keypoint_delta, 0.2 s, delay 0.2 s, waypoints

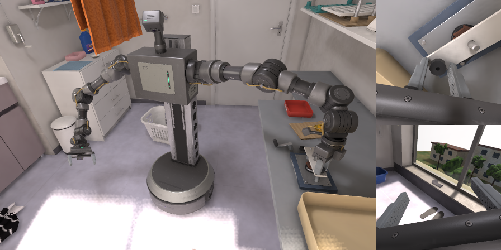R -644 807 879, 48 7 -87, -78 -41 -46, 110. L 457 609 568, 0 100 0, 85 0 53, 35. Base. Camera 1514, -4 56 83, 100 7 0

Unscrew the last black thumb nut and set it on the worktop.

R500500500 L500500500471499482530499519 B500500500
